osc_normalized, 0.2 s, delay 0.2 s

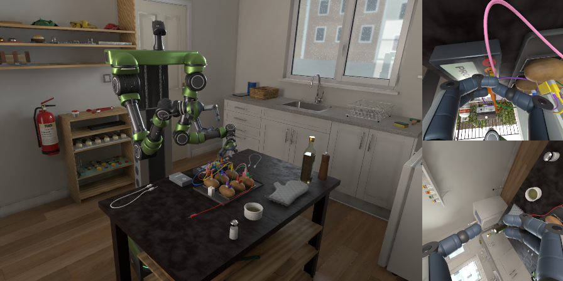R 672 -32 1223, 56 64 -52, -39 -36 -85, 34, tips 0 -26 129, 12 24 131, -12 25 131. L 262 320 827, 13 -62 -78, 99 3 15, 0, tips 0 7 129, 12 0 127, -12 -12 132. Base. Camera 1618 -719 1549, -78 54 -32, 57 82 2

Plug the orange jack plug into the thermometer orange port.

[0.000, 0.000, 0.000, 0.000, 0.000, 0.000, 0.47, 0.000, 0.000, 0.000, 0.000, 0.000, 0.000, 0.000, 0.000, 0.000, 0.004, -0.013, -0.018, 0.000, 0.000, 0.000, 1.00, 0.000, 0.000, 0.000, 0.000, 0.000, 0.000, 0.000, 0.000, 0.000, 0.000, 0.000, 0.000]
